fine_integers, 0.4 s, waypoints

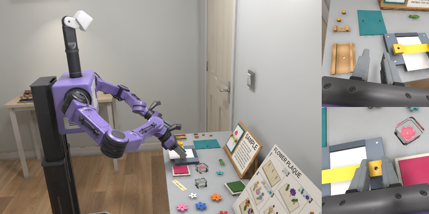R 554 -206 56, 64 -6 -77, -10 -100 0, 27. L 523 27 104, 76 -30 -57, -36 -93 0, 26. Base. Camera 289 -1479 750, 12 94 -32, 99 -14 -5
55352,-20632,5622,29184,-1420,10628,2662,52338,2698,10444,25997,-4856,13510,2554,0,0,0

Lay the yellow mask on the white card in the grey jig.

55223,-20890,4478,29098,-1380,10670,2,52349,2685,10441,25997,-4857,13509,2554,9,0,2
